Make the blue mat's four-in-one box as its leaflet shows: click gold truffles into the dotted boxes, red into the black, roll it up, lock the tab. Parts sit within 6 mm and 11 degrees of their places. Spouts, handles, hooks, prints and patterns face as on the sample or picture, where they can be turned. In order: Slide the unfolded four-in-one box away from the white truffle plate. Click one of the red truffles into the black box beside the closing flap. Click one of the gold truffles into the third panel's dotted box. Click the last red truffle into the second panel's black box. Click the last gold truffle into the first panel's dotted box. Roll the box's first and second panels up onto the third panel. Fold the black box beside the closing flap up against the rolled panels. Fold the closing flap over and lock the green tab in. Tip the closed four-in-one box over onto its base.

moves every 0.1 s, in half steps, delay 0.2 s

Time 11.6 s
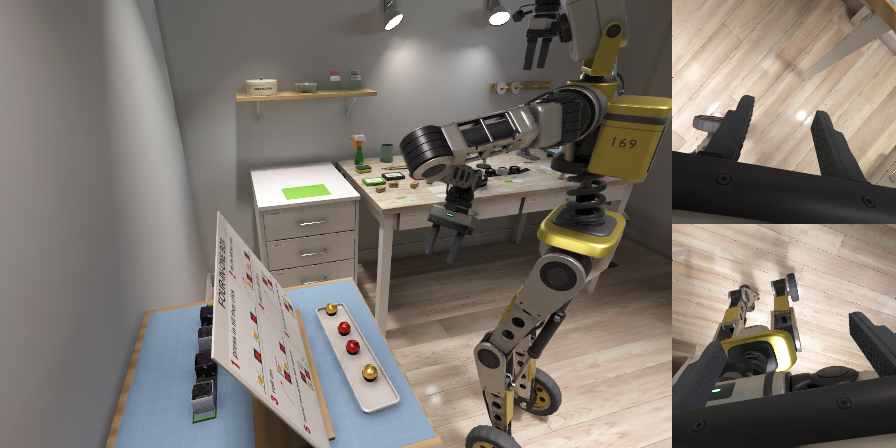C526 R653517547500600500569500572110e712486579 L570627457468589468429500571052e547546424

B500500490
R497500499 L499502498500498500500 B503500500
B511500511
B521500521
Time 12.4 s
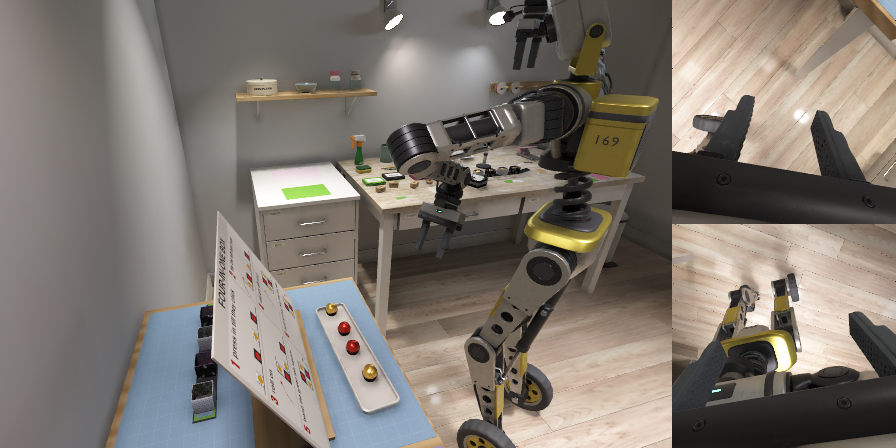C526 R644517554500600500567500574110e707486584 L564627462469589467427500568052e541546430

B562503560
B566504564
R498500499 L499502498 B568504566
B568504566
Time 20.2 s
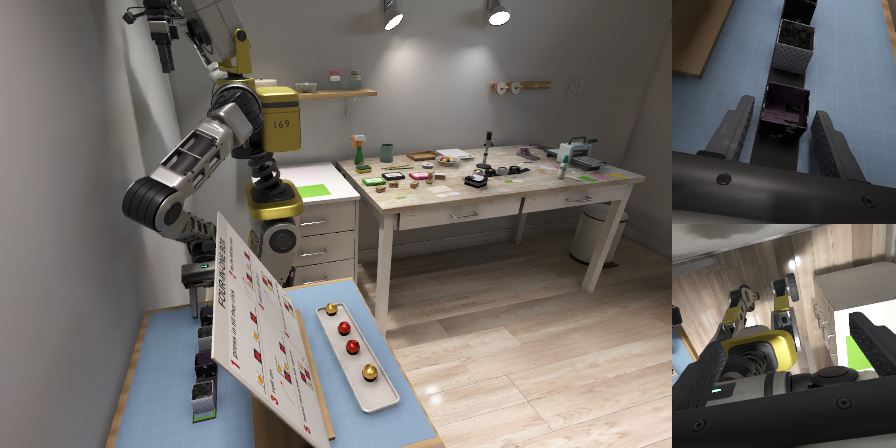C526 R375516550500600500472500596110e378486618 L427642418522556420404500474051e417565407

hold
L498500499
L483500496
L464500489
L437498482
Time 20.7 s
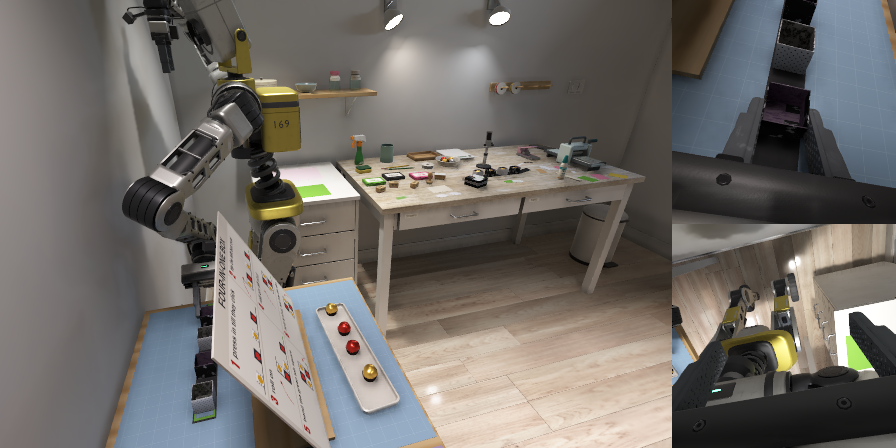C526 R375516550500600500472500596110e378486618 L427642418522556420404500474036e417565407

L421498476
L429498479
L450500487
L475500494
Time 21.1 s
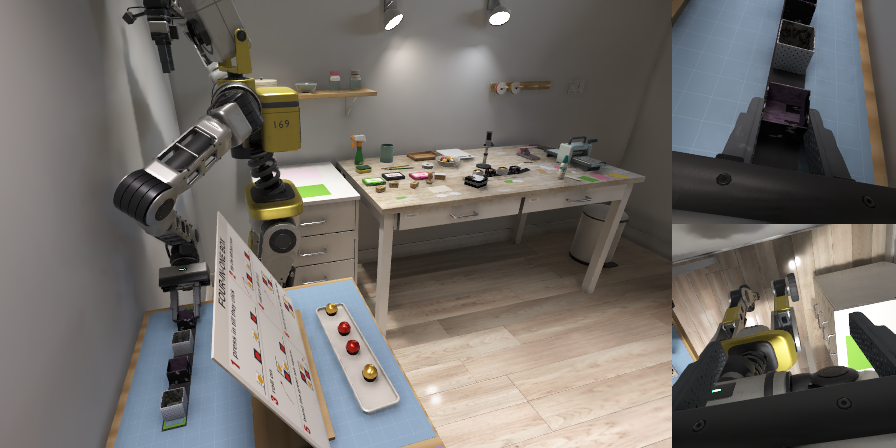C526 R375516550500600500472500596110e378486618 L413642414522556420404500473036e414562407

hold
hold
hold
L501500498500500500510
hold
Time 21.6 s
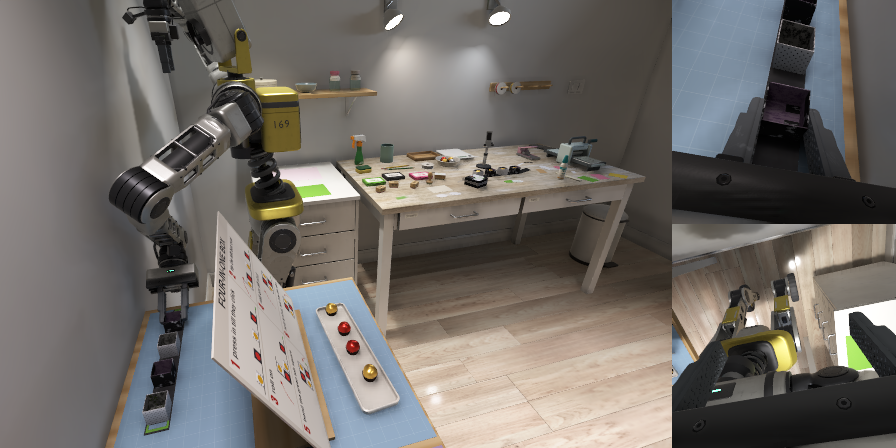C526 R375516550500600500472500596110e378486618 L409642413522556420404500473036e412561407

hold
hold
L500492500
L499476502e499484494
L501454498502494504500e509466484
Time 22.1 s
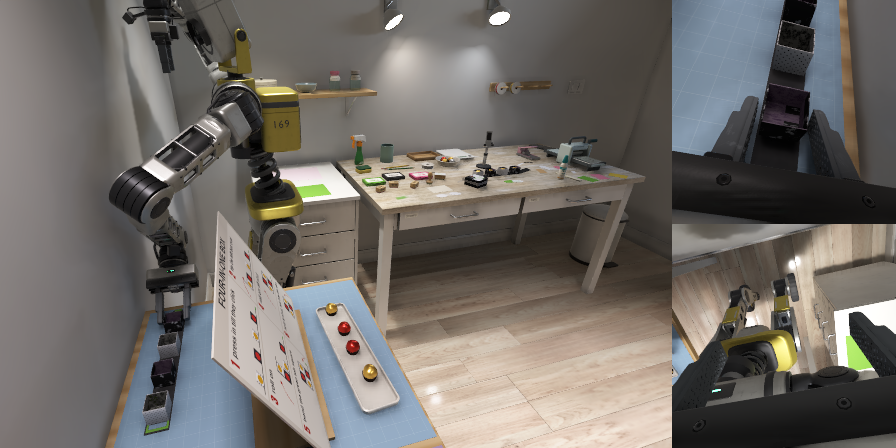C526 R375516550500600500472500596110e378486618 L409642412522556420404500473046e412561407

L506430495506486509500
L511422488508474516500
L516434482511464523500
L521446478513458526500
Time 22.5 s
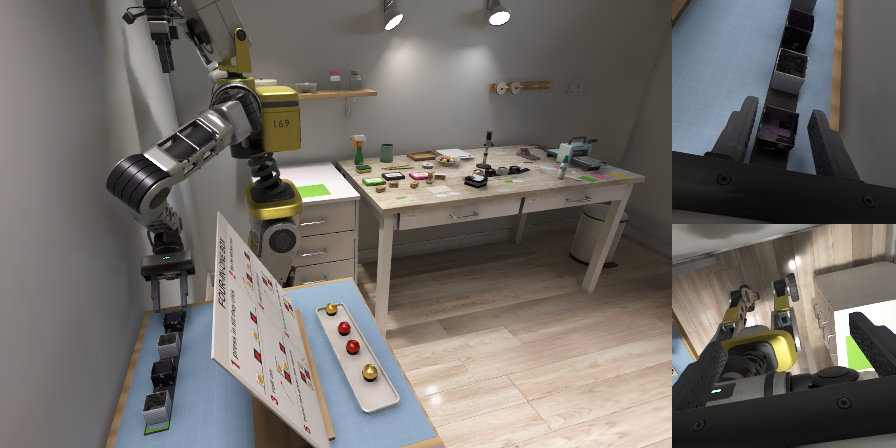C526 R375516550500600500472500596110e378486618 L409630412525559423406497467046e416554403

L522452476513456529500
L519454477513454529500
L519454477513454529500
L517452476513456529500
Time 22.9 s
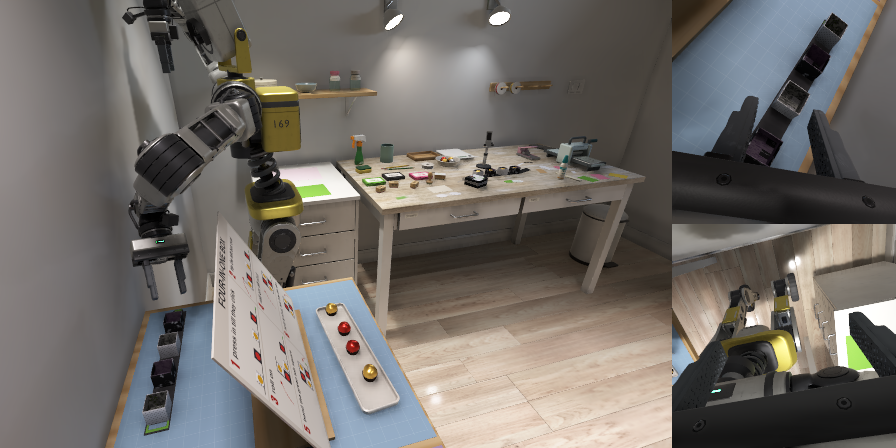C526 R375517550500600500472500596110e378486618 L414618407533572439423484439046e434543395

L516452477513456529500
L516452477515456530500
L516452477515456528500
L516452477515456528500
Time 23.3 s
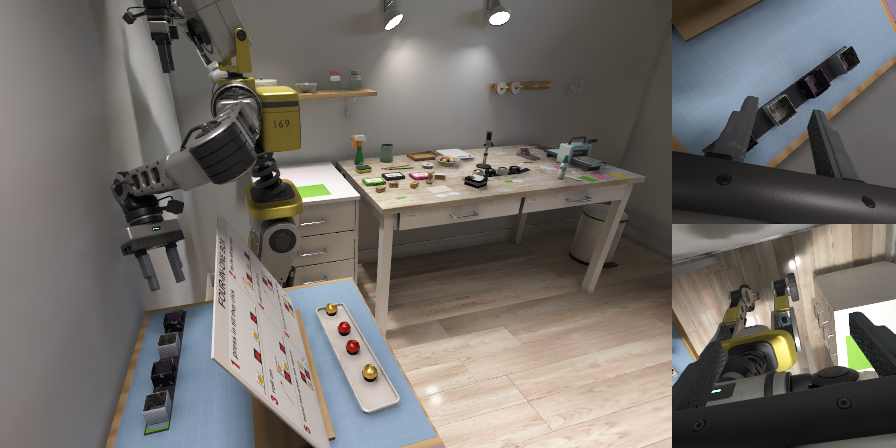C526 R375516550500600500472500596110e378486618 L417608402533585459452478415046e458538395

L513454478513454529500e580518533
L513452478514454529500e570520533
L513452478515456528500e558520532
L513450475515456528500e551522532
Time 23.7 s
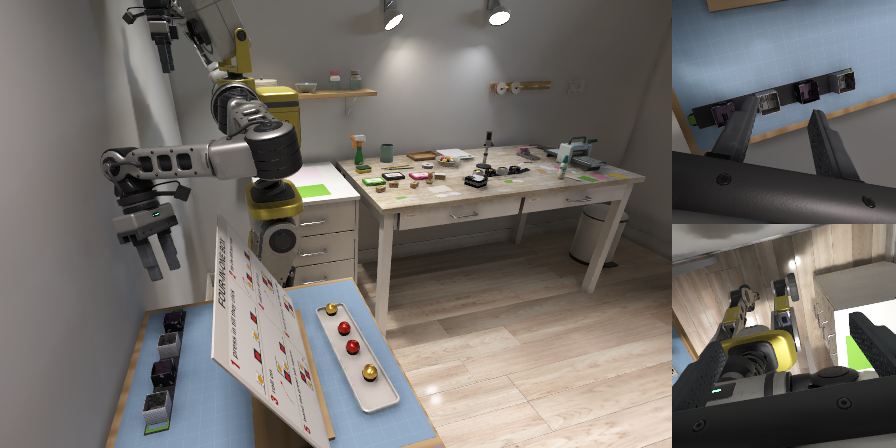C526 R375517550500600500472500596110e378486618 L420598398523595479488481403046e477539401

L513450475513456529500e544524531
L515448476514456529500e542508530
L522442476512454528500e540496531
L539432476507454522500e548482536
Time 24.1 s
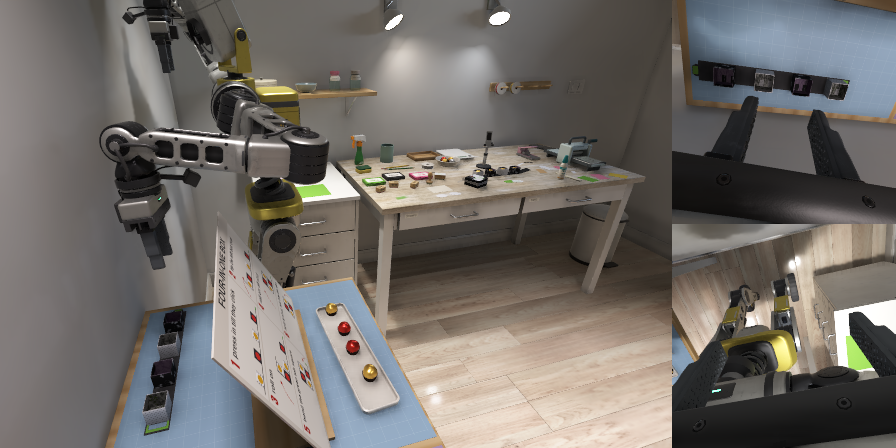C526 R375517550500600500472500596110e378486618 L423587392506600495523493403046e489543408

L564422482501460513500e553462546
Re498498499 L587418491492470501500e560442560
L605424501482482487500e563422574
L613454507486492475500e551424576
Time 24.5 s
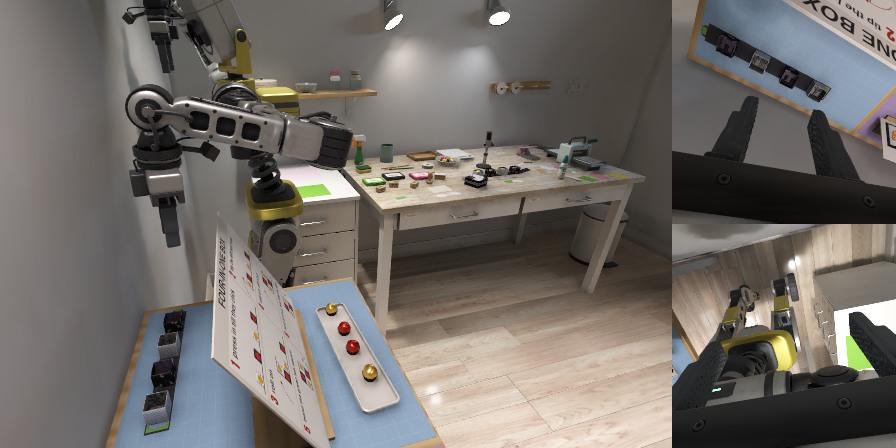C526 R375516550500600500471500596110e379486618 L434571388493600498552502415046e499540416

L614504505504498471500e536452563
L609552502521500471500
L604580498533500472500
L599590499537500472500e494468501
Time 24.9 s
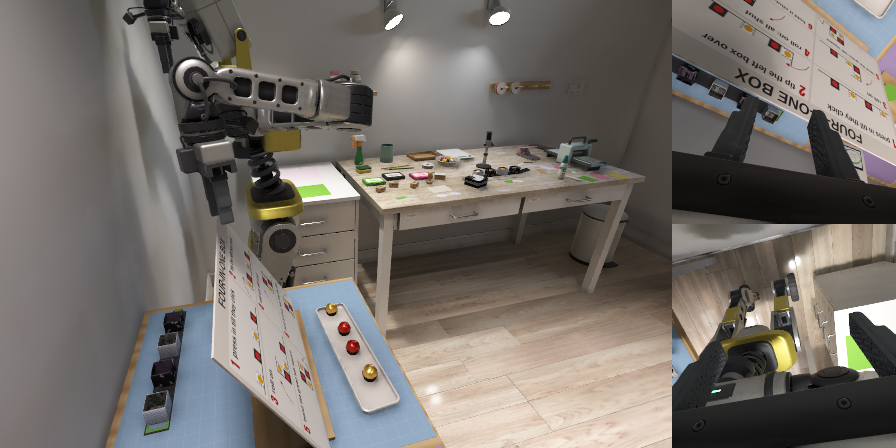C526 R375517550500600500472500596110e378486618 L458566389510599494556489418046e510526431

L594592499536498474500e484470484
L594592499533498474500
L592592502531500478500
L588594511520500485500
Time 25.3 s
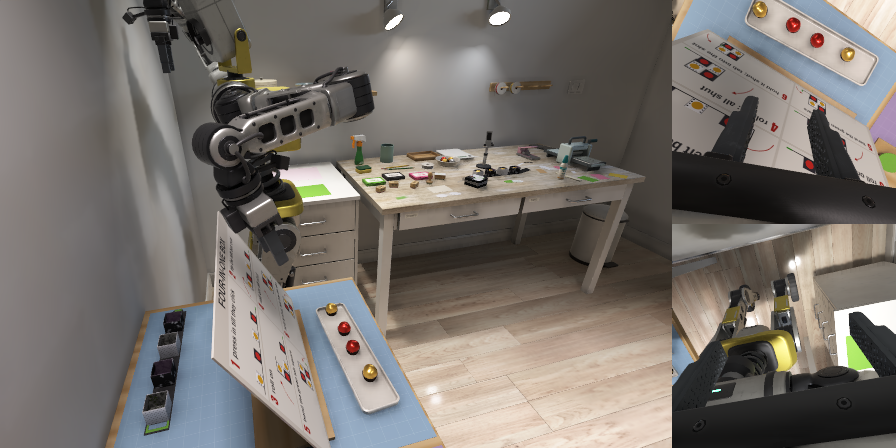C526 R375517550500600500472500596110e378486618 L479585389529593520556500417046e510521432

L579598524508500496500
L569600537493500510500
L557600551479500522500e535498564
L545598557472502529500e530478568
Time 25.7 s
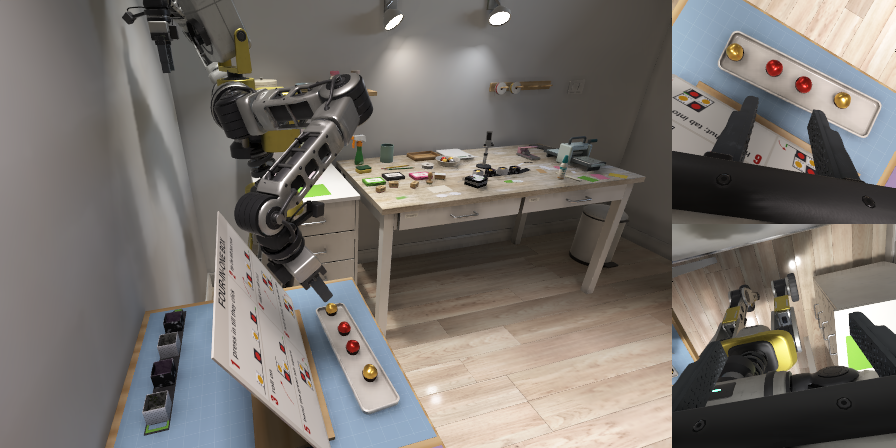C526 R375516550500600500472500596110e378486618 L497606393536588532556506418046e508523429

L537594556468502531500e518470554
L526580543473500525500e504476522
L514558522485500514500e494490491
L504536505494500505500e492502480
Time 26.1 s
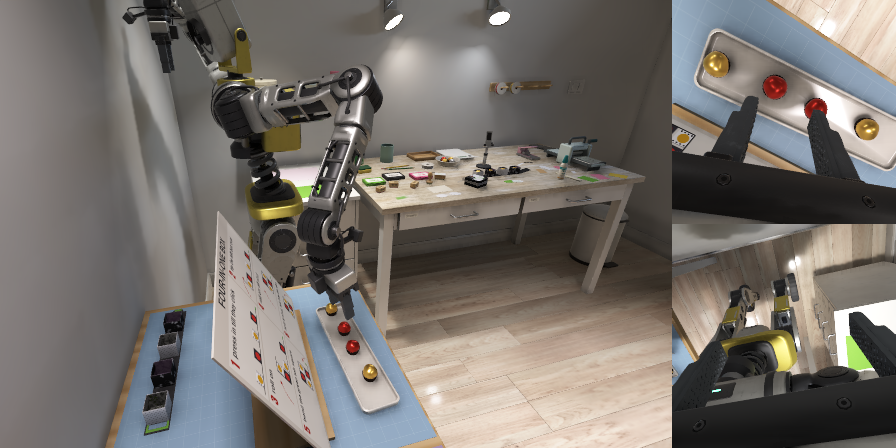C526 R375517550500600500472500596110e378486618 L507627405517598513555501417046e514520441

L501518498e495502487
L500504500e498500496
Le498498499
hold
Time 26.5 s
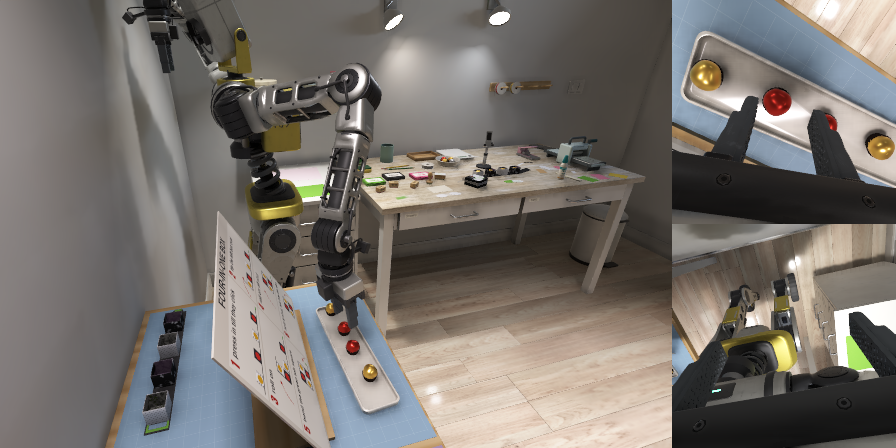C526 R375516550500600500472500596110e378486618 L508634406514599509555500417046e513520439

hold
L496514502e493502483
L494530505e484502464
L495536504e480510456
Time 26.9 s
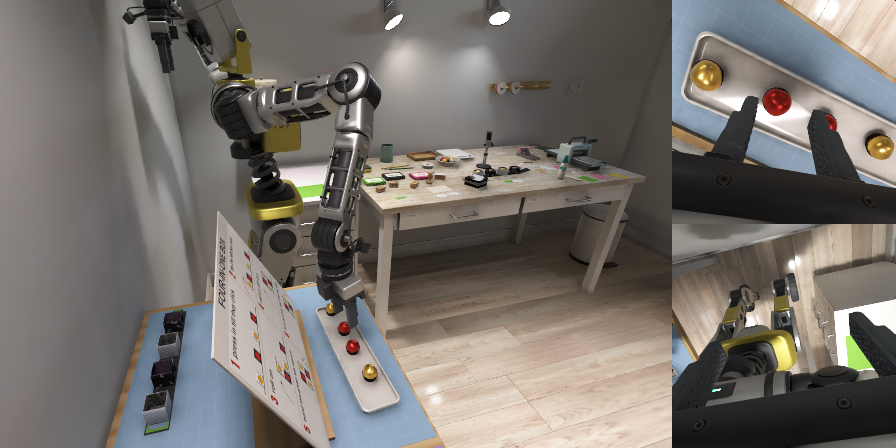C526 R375516550500600500472500596110e378486618 L508634406514599508555499417046e513519439

L498532503e481510462
L499518502e487506476
L500506500e496502492
Le500498500
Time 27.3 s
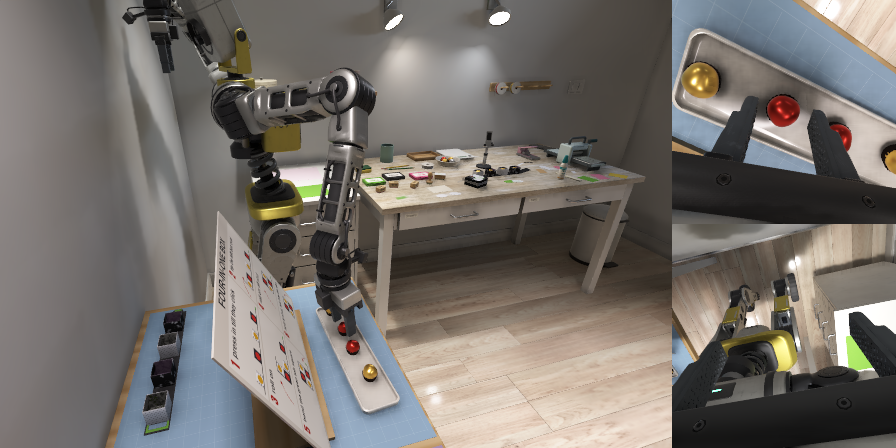C526 R375517550500600500472500596110e378486618 L507641407514599509555500417046e509521431

hold
L500500500500500500480
hold
hold
hold
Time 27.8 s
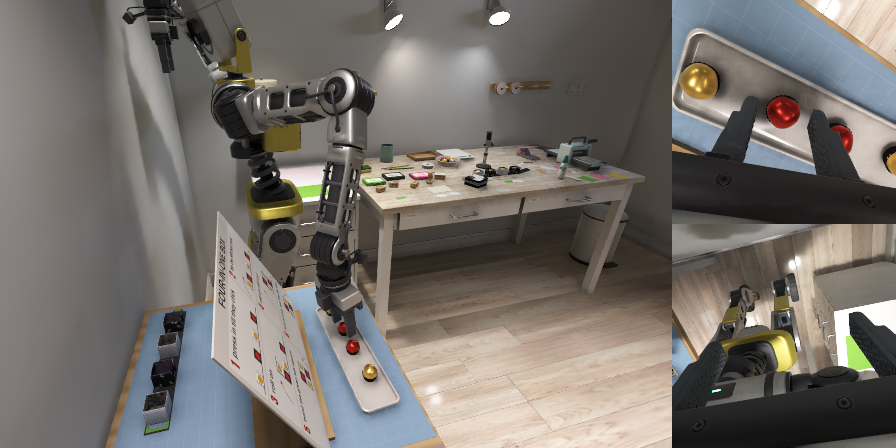C526 R375516550500600500472500596110e378486618 L507641407514599509555500417041e509521430

L498496499
L498484499
L500464497e490464500
L494434491506500495500e476440493
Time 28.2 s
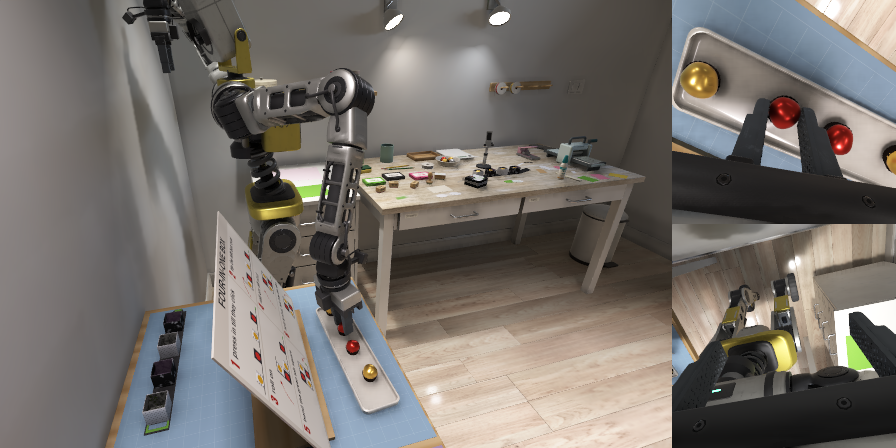C526 R375516550500600500472500596110e378486618 L507641407514599508555500417027e509521430

L489408477514500488500e460426481
L477398457522500479500e442436461
L465400443530500472500
L453402442530500472500
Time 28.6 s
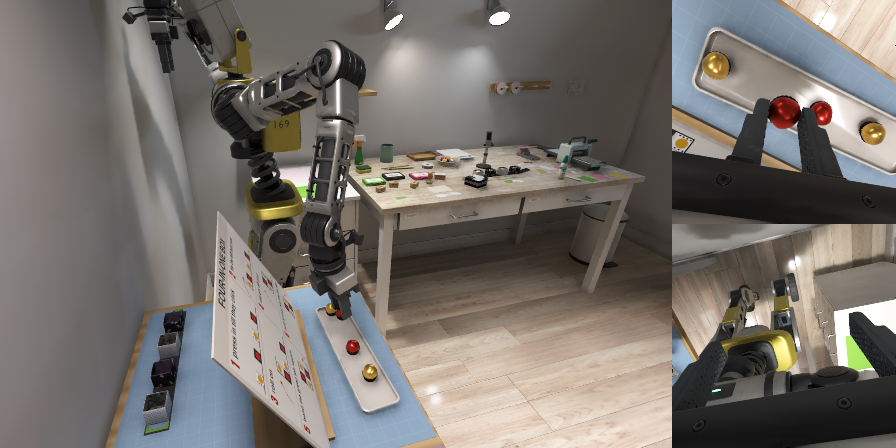C526 R375516550500600500471500596110e378486618 L506625403520597515556501417027e504510429

L447400447522498476500
L436400459
L425400471496500499500e498468520
L414402486480500510500e521464550
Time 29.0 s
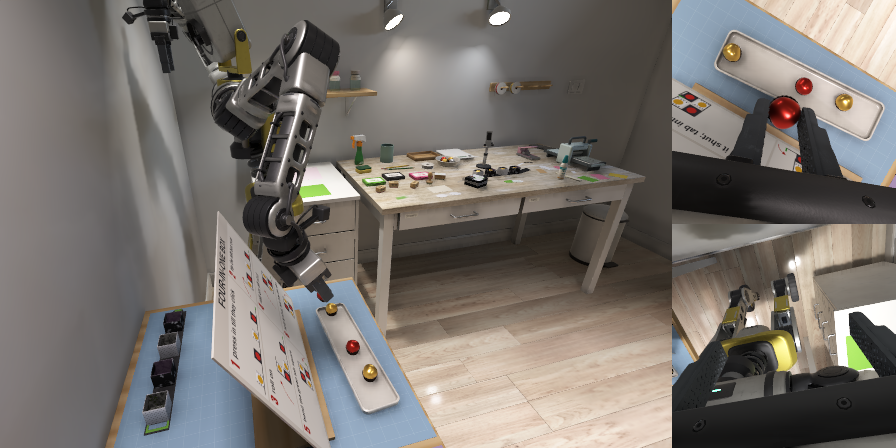C526 R375516550500600500472500596110e378486618 L495604392536588531556506418027e492503420

L410406495470500521500
L407410500465500524500
L404410503464502526500e546500567
L407412503467502526500e567550550
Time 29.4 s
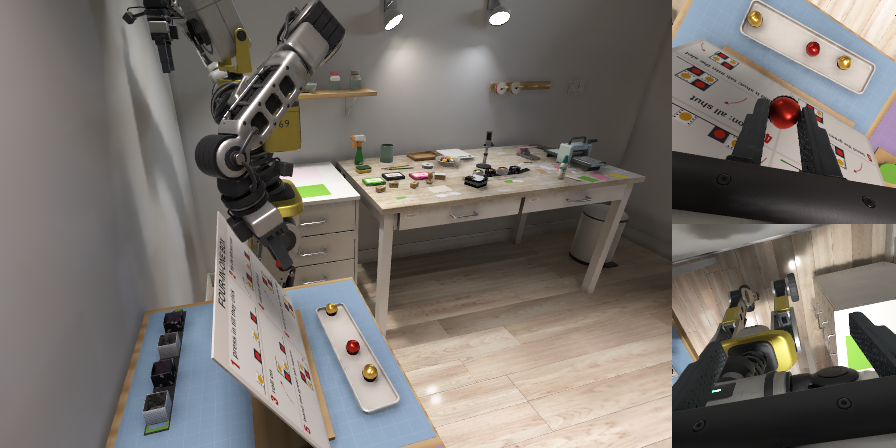C526 R375516550500600500472500596110e378486618 L477583389528594517556499417027e494495429

L412416499467500526500e563574525
L405444496477500528500e537582482
L389478494489500529500e508578444
L381522491505500528500e480560422
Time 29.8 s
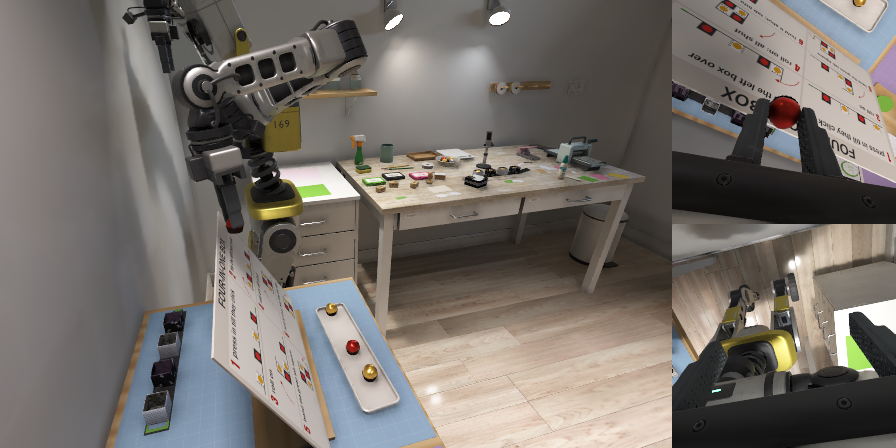C526 R376516550500600500472500596110e378486618 L457565389511599493556488418027e505501439

L385556492516502526500
L397580503519502518500e453522427
L412592516517502510500e446514434
L432602533512500501500e447516443
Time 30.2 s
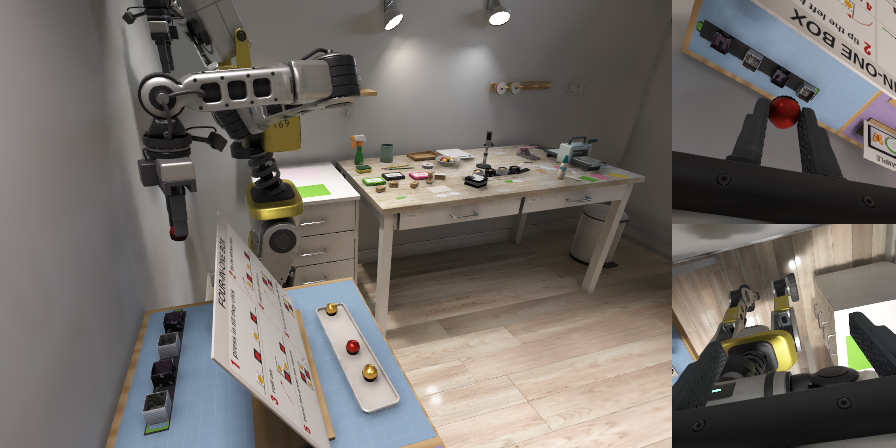C526 R375516550500600500472500596110e378486618 L433572388491600498556503417027e503513425

L451608544506500492500e445522446
L461610551503500485500e439528444
L464610553503500482500
L466610554503500482500
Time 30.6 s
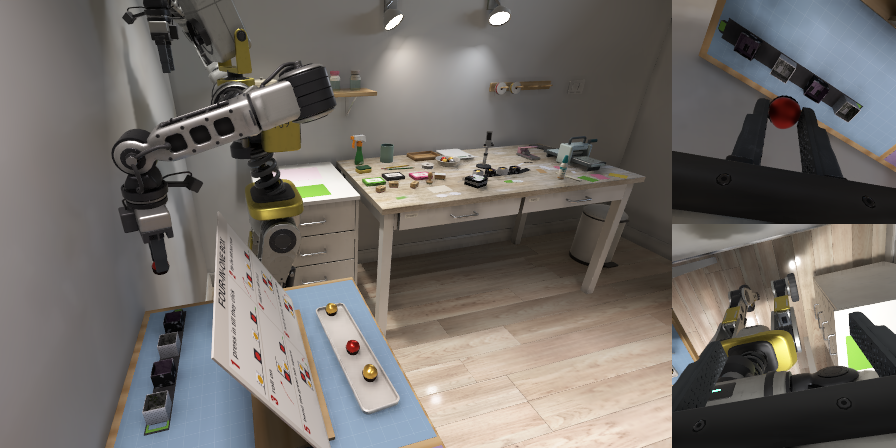C526 R375516550500600500472500596110e378486618 L419594396494600506556508417027e491517412

L466610554502500484500
L468606551503500485500
L470598545502500487500
L480580532500500490500
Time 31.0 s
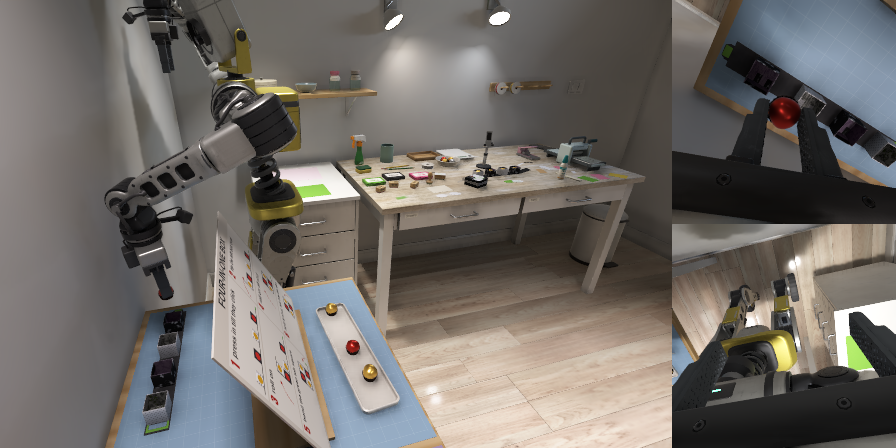C526 R375516550500600500472500596110e378486618 L412618407507599508557503418027e474528400

L490562517
L497544505501500498500
L500532500
L500518500
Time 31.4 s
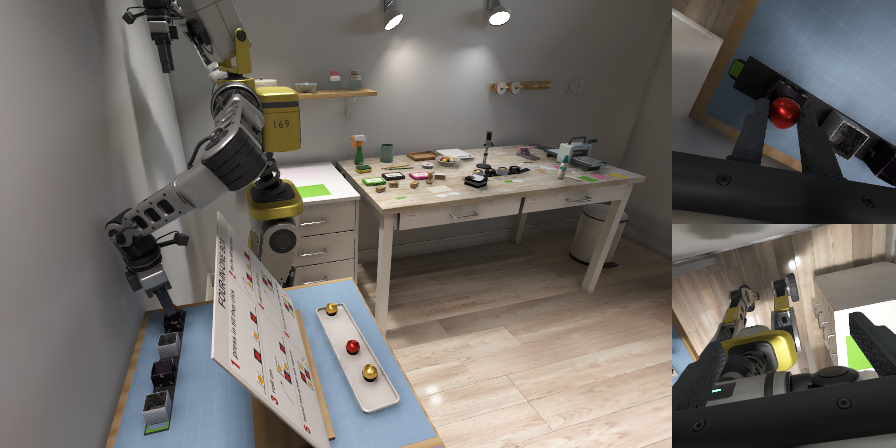C526 R375516550500600500472500596110e378486618 L408634413513599509557500418027e462541396

hold
hold
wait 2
L501500498499500502505
hold
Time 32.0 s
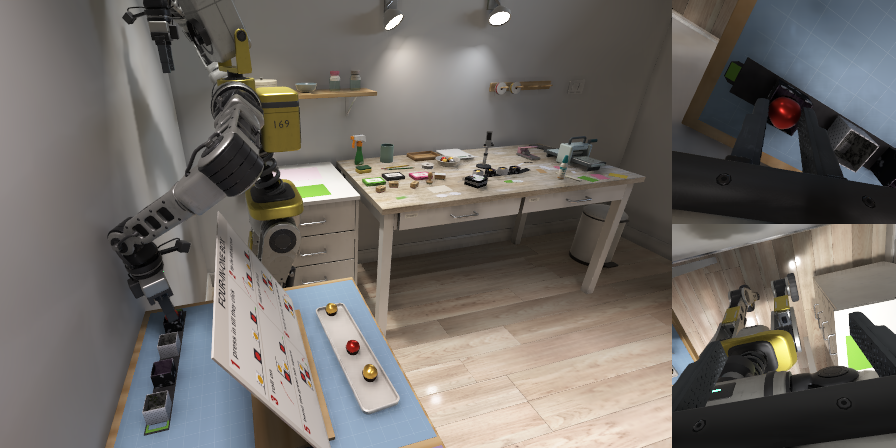C526 R375516550500600500472500596110e378486618 L408637413513599509557500418028e460543396

L500500500500500500500
hold
hold
hold
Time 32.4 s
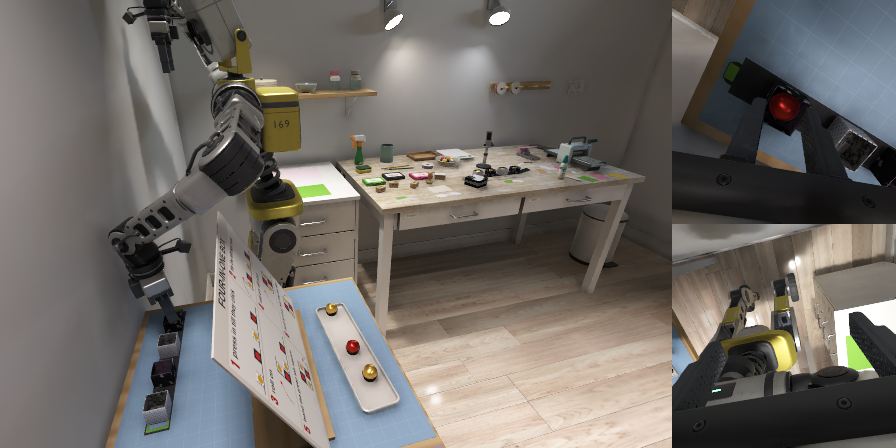C526 R375516550500600500472500596110e378486618 L408637413513599509557500418033e460543396

L500500500500500500467
hold
hold
hold
hold
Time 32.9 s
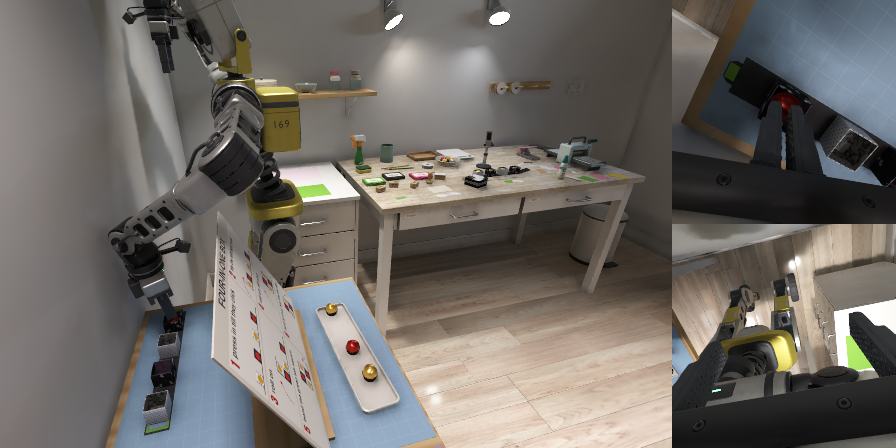C526 R375516550500600500472500596110e378486618 L408637413513599509557500418000e460543396

L501504498
L501510498
L501514498
L500510500
L502508501
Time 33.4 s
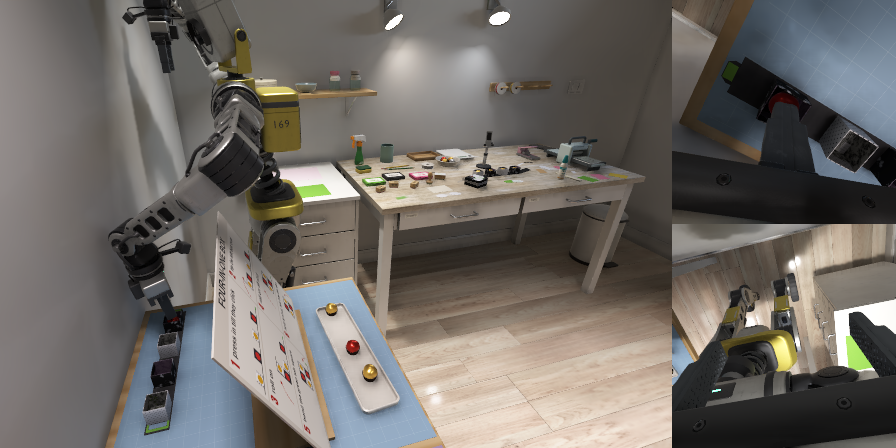C526 R375516550500600500472500596110e378486618 L408638413513599509557500418000e460543396

hold
hold
L502488501
L502472501
L498472499
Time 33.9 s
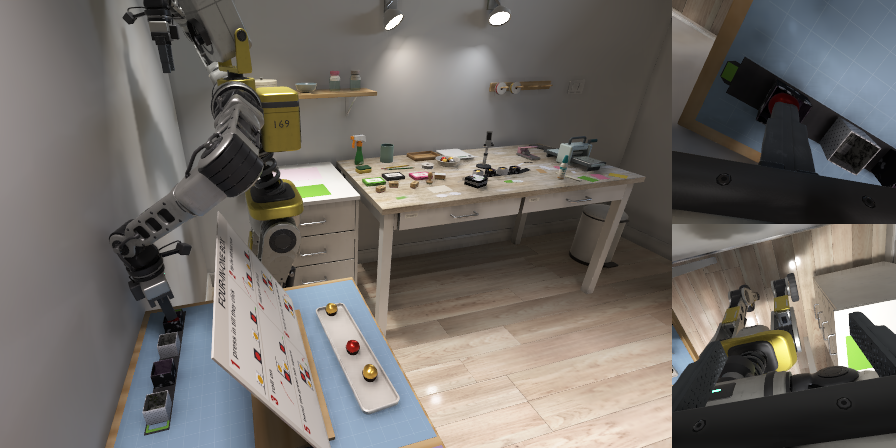C526 R376517550500600500472500596110e378486618 L408638413513599509557500418000e460543396

L500488500
hold
hold
L501484498500500500540
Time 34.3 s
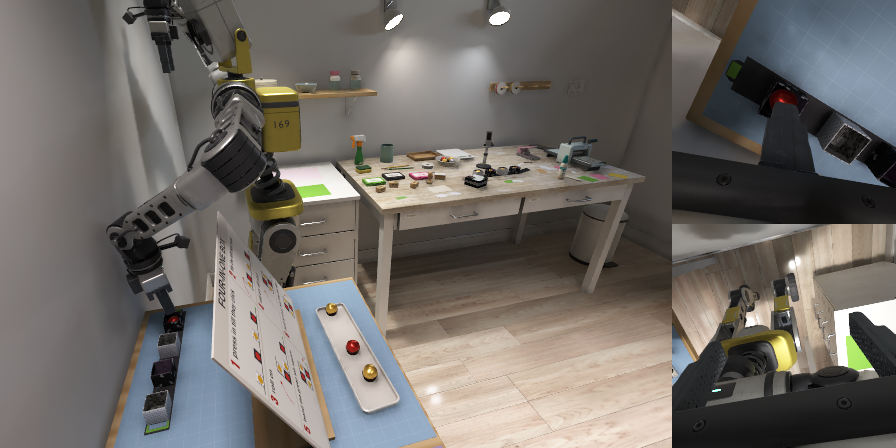C526 R375516550500600500472500596110e378486618 L408634413513599509557500418000e461541396

L503462495499500502540
L512434479500500507540
L524412463499500512500
L529396452497500515500e583426532
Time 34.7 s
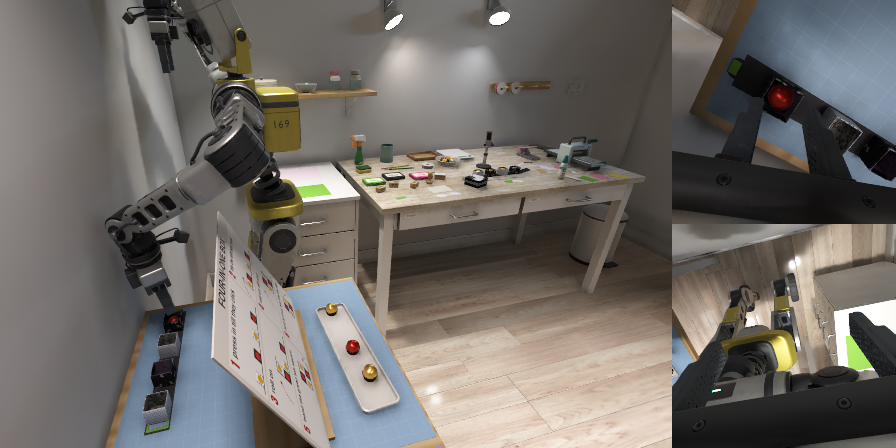C526 R375516550500600500472500596110e378486618 L409629412512599508556500417046e463539396

L533390450498500516500
L534390448498500516500
L536390447497500518500
L536388447497500518500
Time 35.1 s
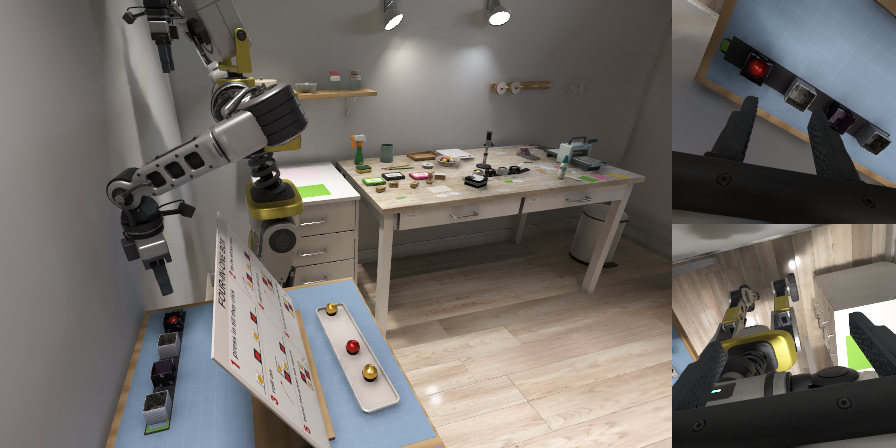C526 R375516550500600500472500596110e378486618 L416607402500600507556506418046e479524402

L542388449495500514500
L555394458493500507500e555482557
L573400471490500497500e550482560
L591410486484498488500e548472571
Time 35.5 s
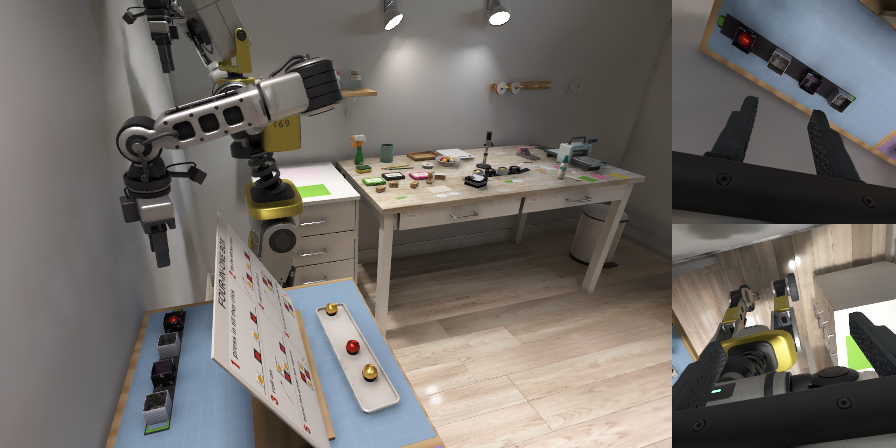C526 R375517550500600500472500596110e378486618 L424583391489599503555509417046e494515415

L605426501481496479500e548482574
L616454506487496474500e544504563
L619490506499498470500e537528544
L612538501515500469500e519522521
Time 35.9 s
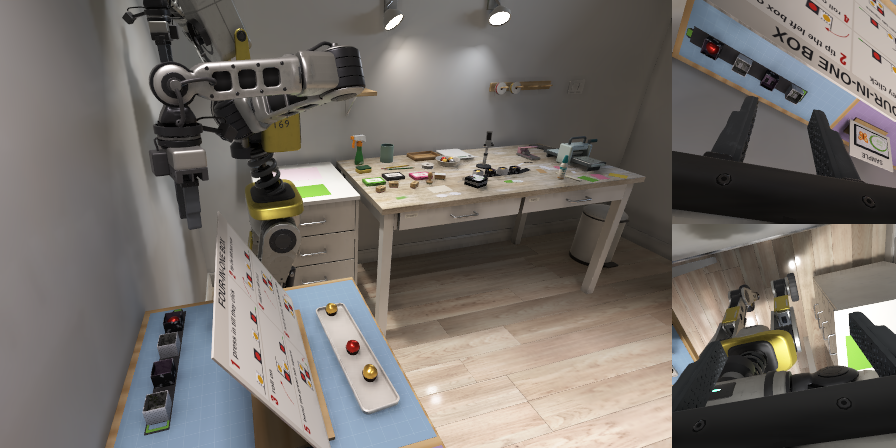C526 R375516550500600500472500596110e378486618 L444565389499600492557494418046e505511430

L600576498528498471500e503508500
L596592497537498472500e488492482
L596594497537498472500e481486472
L596594500534498473500e476498461
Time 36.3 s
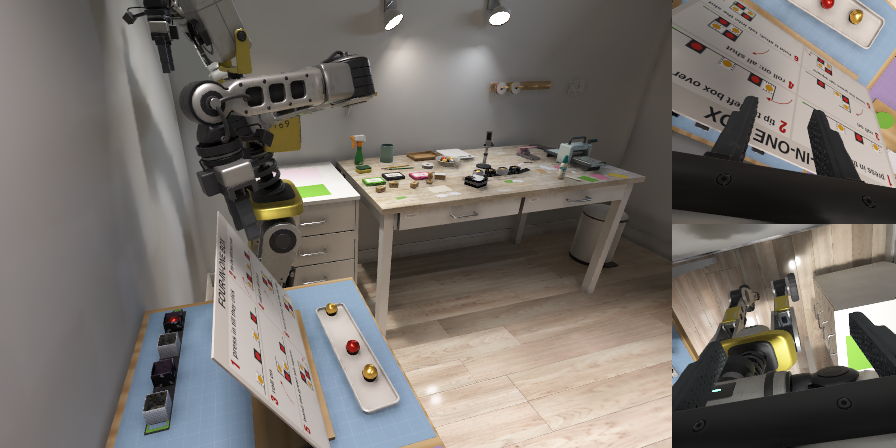C526 R375516550500600500472500596110e378486618 L467574389519598505556493417046e510515436

L594592503533500474500
L586594517526500481500
L573596535514500490500
L553592560499500504500
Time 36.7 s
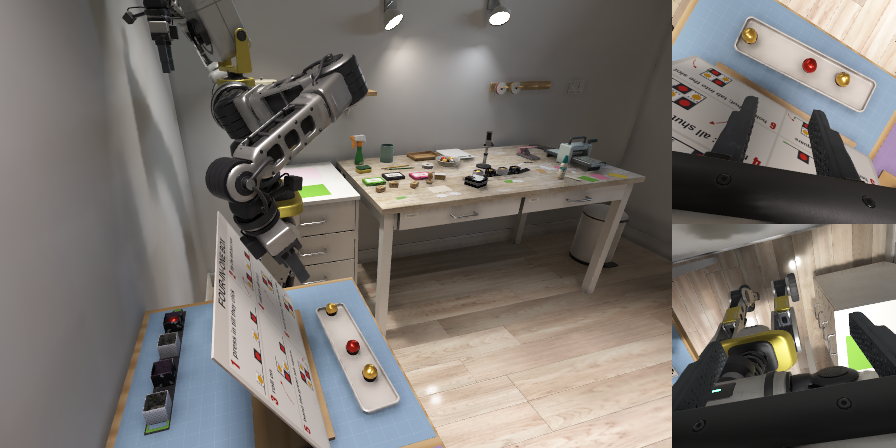C526 R375516550500600500472500596110e378486618 L488594390536588530556505418046e505514428

L536588580487500515500
L523584592477500523500e526470563
L514578594473502527500e506448546
L509572587473502527500e496456527
